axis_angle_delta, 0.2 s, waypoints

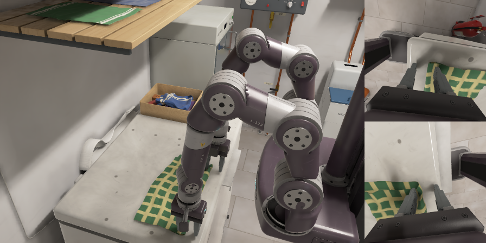R 316 -124 25, -1 5 -100, -100 2 1, 44. L 323 182 25, 0 -7 -100, 100 -3 0, 44. Base. Camera 162 770 812, 26 -80 -54, -95 -32 2

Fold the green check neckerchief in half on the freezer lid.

right position: -0.7 0.1 0.2; rotation: 0.02 1.00 0.00 0.1
left position: -0.7 0.0 0.2; rotation: -0.11 0.99 -0.10 0.1
base: 0.0 0.0 0.0
